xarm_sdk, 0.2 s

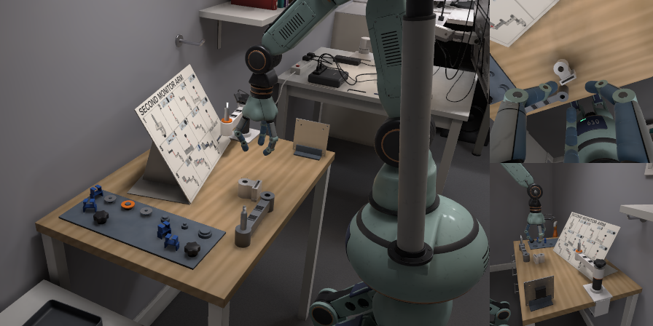R 342 -17 937, 1 -1 -100, -78 -63 0, 50, tips 0 -33 147, 29 16 147, -29 17 147. Base. Camera -130 1076 1529, 37 -80 -48, -90 -44 5
arm.set_servo_cartesian([341.5, -16.9, 936.9, -180.0, -0.5, -51.2])
arm.set_gripper_position(300)
arm.move_thumb(0.0, -32.9, 146.9)
arm.move_index(28.6, 16.4, 146.7)
arm.move_middle(-28.9, 16.7, 146.8)
base.move(0.0, 0.0, 0.0)

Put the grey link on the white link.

arm.set_servo_cartesian([310.0, 12.5, 910.4, -180.0, 0.1, -53.2])
arm.set_gripper_position(298)
arm.move_thumb(0.0, -33.0, 146.9)
arm.move_index(28.1, 16.8, 146.7)
arm.move_middle(-29.0, 16.7, 146.8)
